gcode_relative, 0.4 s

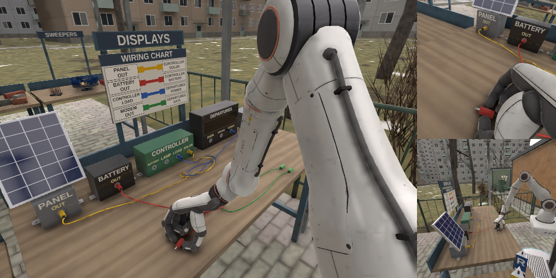R 501 134 -3, -29 32 -90, 76 65 -1, 8, tips 25 45 154, 25 88 156, 9 61 105, -14 57 93, -31 56 85. Base. Camera 32 186 594, 85 -27 -44, -31 -95 -1

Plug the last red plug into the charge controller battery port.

G91 G1 X-0.3 Y0.1 Z-1.2 A0.0 B0.0 C0.0 S3.4
M100 (thumb) 0.4 4.1 0.2
M100 (index) -0.2 -3.7 0.6
